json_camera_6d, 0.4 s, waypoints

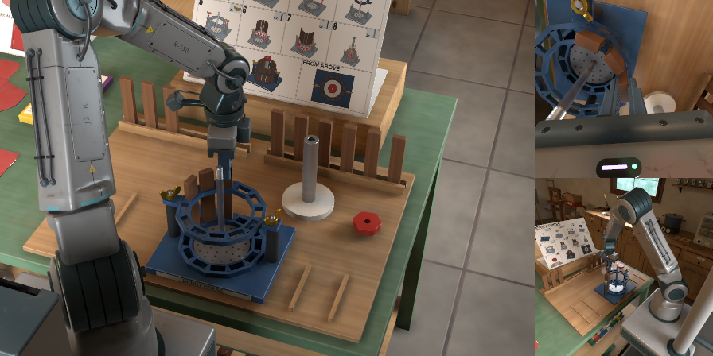R -77 -15 1569, -2 75 66, 8 -66 75, 11. Base. Camera 1186, 1 -75 -66
{"arm": {"position": [-0.077, -0.015, 1.569], "rotation": [-0.997, -0.063, 0.046, 0.076, -0.660, 0.748], "gripper": 0.011}, "base": [0.000, 0.000, 0.000]}

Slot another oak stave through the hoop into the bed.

{"arm": {"position": [-0.077, -0.007, 1.576], "rotation": [-0.997, -0.063, 0.046, 0.076, -0.660, 0.747], "gripper": 0.000}, "base": [0.000, 0.000, 0.000]}
